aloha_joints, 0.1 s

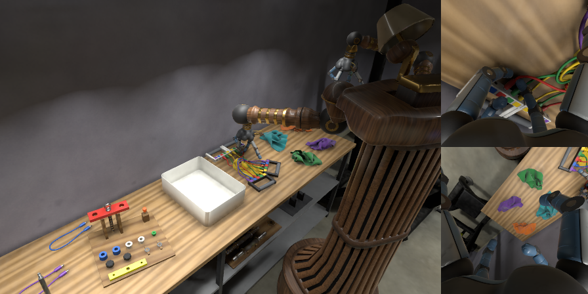R joints 47 108 -70 114 114 -100 44, 567 -153 526, 0 0 -100, 88 47 0, 163, tips 0 -148 155, 80 0 179, 0 35 132, -80 0 179. L joints 50 80 -114 82 81 -68 64, 717 390 20, -2 5 -100, -88 -47 -1, 165, tips 0 150 153, 17 0 179, 0 -34 132, -18 0 179. Torso joints 398. Base. Camera -901 1089 1170, 80 -26 -54, -28 -96 5
[0.880, 1.399, -1.986, 1.427, 1.410, -1.181, 1.110, 0.84, 0.000, 0.150, 0.153, 0.017, 0.000, 0.179, 0.000, -0.034, 0.132, -0.018, 0.000, 0.179, 0.828, 1.878, -1.230, 1.986, 1.987, -1.737, 0.762, 0.83, 0.000, -0.148, 0.155, 0.080, 0.000, 0.179, 0.000, 0.035, 0.132, -0.080, 0.000, 0.179, 0.398, 0.000, 0.000, 0.000]

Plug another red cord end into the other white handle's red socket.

[0.889, 1.400, -1.988, 1.436, 1.407, -1.181, 1.111, 0.84, 0.000, 0.150, 0.152, 0.017, 0.001, 0.179, 0.000, -0.034, 0.133, -0.017, 0.000, 0.178, 0.828, 1.878, -1.230, 1.986, 1.987, -1.737, 0.763, 0.83, 0.000, -0.148, 0.155, 0.080, 0.000, 0.179, 0.000, 0.035, 0.132, -0.080, 0.000, 0.178, 0.398, 0.000, 0.000, 0.000]
